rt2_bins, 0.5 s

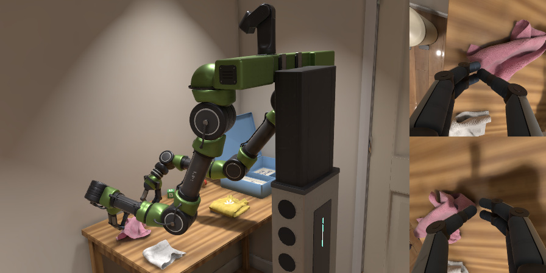R 653 78 67, 13 17 -98, -10 -98 -18, 3, tips 0 -10 143, 12 11 145, -12 10 145. L 576 290 77, 18 -20 -96, 11 -97 22, 0, tips 0 7 142, 12 -4 147, -12 -3 146. Base. Camera -657 1030 782, 68 -70 -24, -73 -69 -5

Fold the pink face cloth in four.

0 128 144 128 142 117 139 255 128 132 128 128 125 128 128 124 128 158 142 110 124 121 101 255 128 104 112 128 147 116 128 147 115 128 128 128
